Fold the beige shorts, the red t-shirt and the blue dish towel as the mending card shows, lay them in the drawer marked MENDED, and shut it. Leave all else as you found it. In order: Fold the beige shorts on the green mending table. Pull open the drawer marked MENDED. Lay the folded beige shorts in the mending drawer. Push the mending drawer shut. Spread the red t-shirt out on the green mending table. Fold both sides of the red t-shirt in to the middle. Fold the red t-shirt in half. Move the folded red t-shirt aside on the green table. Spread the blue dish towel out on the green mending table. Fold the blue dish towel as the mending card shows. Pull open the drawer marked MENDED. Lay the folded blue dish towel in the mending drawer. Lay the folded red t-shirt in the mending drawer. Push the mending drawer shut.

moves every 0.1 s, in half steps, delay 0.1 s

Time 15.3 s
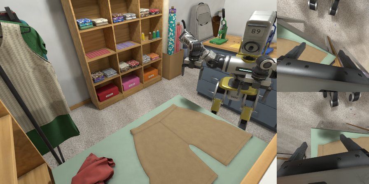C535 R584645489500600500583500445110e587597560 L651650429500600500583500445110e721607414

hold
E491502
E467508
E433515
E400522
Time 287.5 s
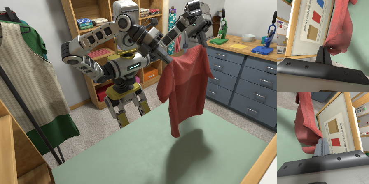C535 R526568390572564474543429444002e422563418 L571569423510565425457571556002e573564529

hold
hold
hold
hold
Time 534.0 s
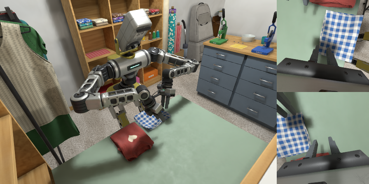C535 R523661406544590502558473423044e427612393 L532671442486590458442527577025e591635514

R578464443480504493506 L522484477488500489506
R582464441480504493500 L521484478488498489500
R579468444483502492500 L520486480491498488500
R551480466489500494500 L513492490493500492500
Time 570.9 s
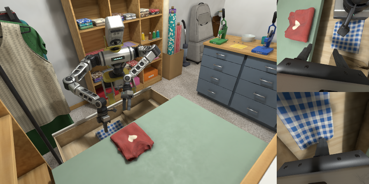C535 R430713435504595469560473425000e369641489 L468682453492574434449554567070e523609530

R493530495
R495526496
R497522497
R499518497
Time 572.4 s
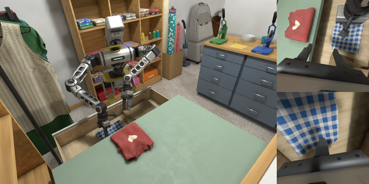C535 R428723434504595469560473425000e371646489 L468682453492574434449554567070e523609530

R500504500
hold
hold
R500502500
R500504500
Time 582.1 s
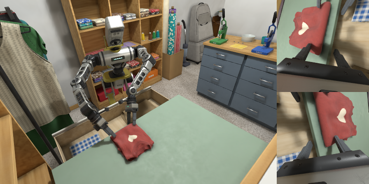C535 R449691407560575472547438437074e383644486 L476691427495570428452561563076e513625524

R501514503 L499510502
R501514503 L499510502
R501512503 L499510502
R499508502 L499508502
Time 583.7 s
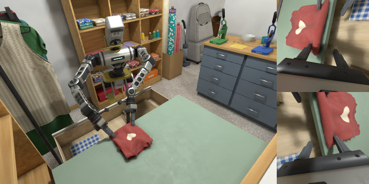C535 R447694410560575471547438437072e378646488 L474694430495569428452562563071e513625524

R489500513500500500497 L489498513500500500495
R492500512 L492498510
R494500511502500501497 L492500510502500501497
R495498507 L495500507
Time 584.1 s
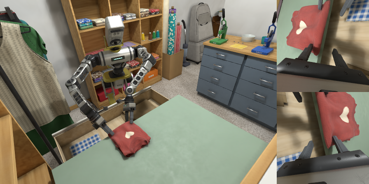C535 R445693413560574471547438437066e373646489 L472693433495569428452562563066e514623524

R497498503502500501497 L497498503500500500497
R500496500500500500500 L500496500
R503496497500500500489 L503494497500500500490
R504494495 L504492495
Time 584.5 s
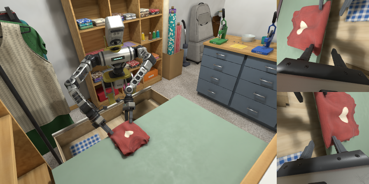C535 R445693414560575472547438437061e372645489 L471693434495569428452562563060e514623524

R504496495502500501490 L504494495500500500490
R505492493 L505494493
R506494494500500500490 L505494493502500501490
R506492494 L505492493
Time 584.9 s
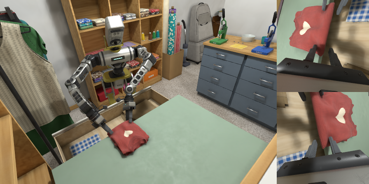C535 R445691413560575472547439437040e373645488 L472691433495569428452562563041e514622524

R505496493499500502490 L505492493500500500489
R505492491 L505492493
R505494493500498500497 L505494493
R504496495
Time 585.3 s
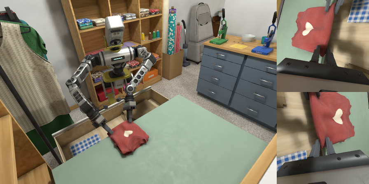C535 R446690411560575471547438437021e375644488 L473689432495570428452561563020e514622524

hold
hold
R500500500500502500491 L500500500500500500490
R500500500500502500491 L500500500500500500490
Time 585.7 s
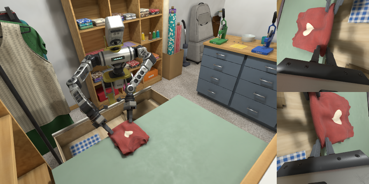C535 R447689411560575472547438438010e376644488 L473689431495570428452561563017e514622524

R498504499502500501495 L500502500500500500495
R500504500502500501495 L500502500500500500495
hold
hold
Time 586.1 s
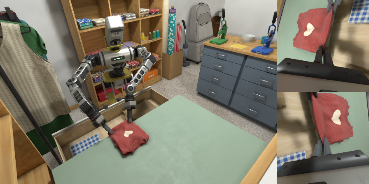C535 R447689411560575472547438437007e376644487 L473688431495569428452562563007e514622524

hold
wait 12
R497492501 L502492501
R497480501 L502480501
R497470501 L499470502
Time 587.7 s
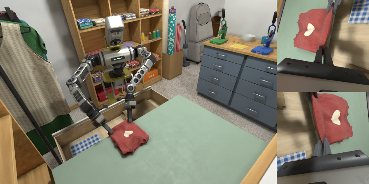C535 R447687411560575472547439437007e376643487 L474686431495570428452561563007e515620525

R500462500 L499464502
R499458502 L499460502e502470507
R499456502 L499458502
R497454501 L497454503502500501500
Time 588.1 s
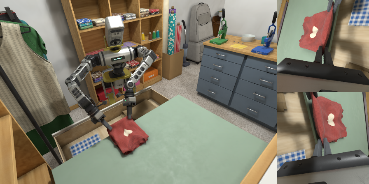C535 R447678411560575472547439437007e375639487 L473678431495570428452561563007e515615526

R497448501501500503500 L499448504504500501500
R499442504503500503500 L499442504504500501500
R498438506505500504500 L499438504503500503500
R498438506 L498438506503500503500
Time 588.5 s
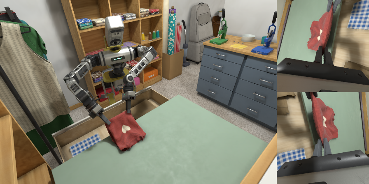C535 R446666412558577474549441435007e375633487 L473666432494571430451559564007e516610528

R498438506504500501500 L496438505503500503500
R496442505504500501500 L496440505503500503500
R495444507503500503500 L495444507505500504500
R492446512505500504500 L494446511
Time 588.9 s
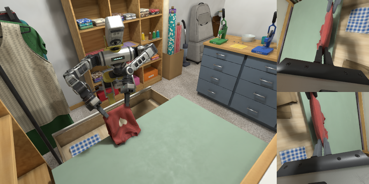C535 R445655413557578475549443434007e376628486 L472655433493573432450556566007e517606529

R488448515505500504500 L490450516506500502500
R487452519505500504500 L484452520505500504500
R486456522505500504500 L484456522505500504500
R484464520505500504500 L486464521505500504500
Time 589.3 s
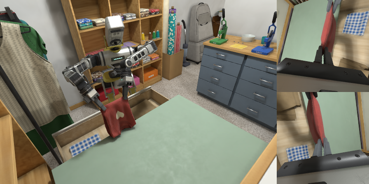C535 R443644416555581478551447432007e377622487 L470644437491575434449553568007e517601531

R485478518505500504500 L488478517505500504500
R491502514505500504500 L489502513
R494522511 L492522510504500501500
R495544509504500501500e480514503 L495544509504500501500
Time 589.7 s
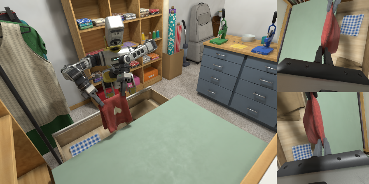C535 R441642420553583481552451431007e375619488 L467641440489577437448550569007e517599532

R495560507 L497560508503500503500
R496568505504500501500 L498568506e506516494
R497568503 L499568504502500501500
R500564500 L499564502502500501500
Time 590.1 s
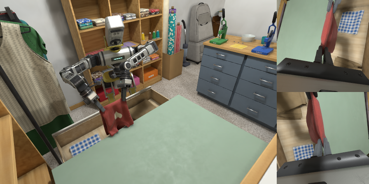C535 R440656421552584483553453429007e370625488 L466656442488578438447547570007e518603531

R503562497 L503564497
R507564492 L507564492
R508564488 L508564488
R510566482499500502500 L512564485
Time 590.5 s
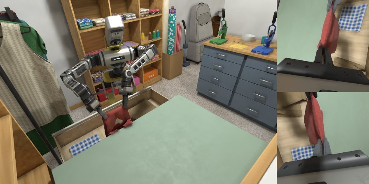C535 R441668420552584483553453429007e370630488 L467668441488578439447547571007e519607529

R512562483 L512562483
R508540490 L508540488
R503514497
L500498500
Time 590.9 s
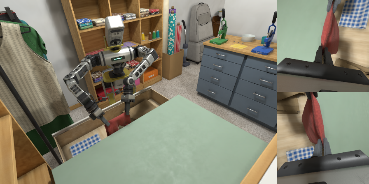C535 R443678417551584483553453430007e374635487 L469678438488578439447547571007e518615527

R500498500
hold
hold
hold
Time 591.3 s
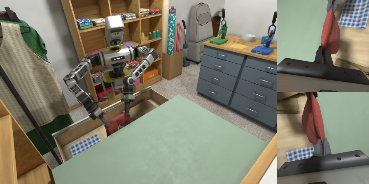C535 R443678418551584483553453430007e374635487 L469678438488578439447547571007e518615527

hold
hold
hold
hold
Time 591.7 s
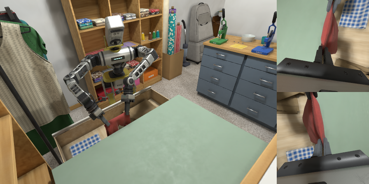C535 R443678418551584483553453430007e374635487 L469678438488578439447547571007e518615527

hold
hold
hold
hold
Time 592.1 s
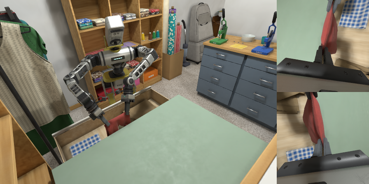C535 R443678418551584483553453430007e374635487 L469678438488578439447547570007e518615527

hold
hold
hold
hold
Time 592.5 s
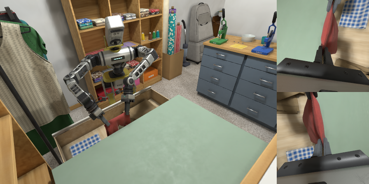C535 R443678418551584483553453430007e374635487 L469678438488578439447547570007e518615527

hold
hold
hold
hold
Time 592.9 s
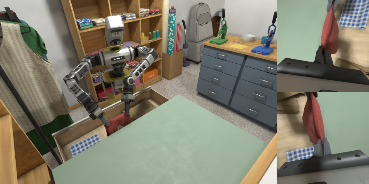C535 R443678418551584483553453430007e374635487 L469678438488578439447547570007e518615527

hold
hold
hold
hold
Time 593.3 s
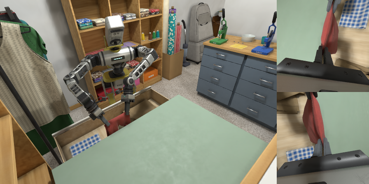C535 R443678418551584483553453430007e374635487 L469678438488578439447547571007e518615527

hold
hold
hold
R500510500 L499508502
R500518500499500497500 L499518502498500499500
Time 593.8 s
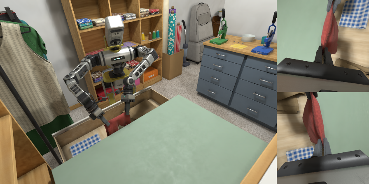C535 R443679418551584483553453430007e374635487 L469679438488578439447547570007e518615527

R499524502 L499526502
R497524503 L499526504498500499500
R495524507 L495524507
R492526512501500503500 L492524512502500501500
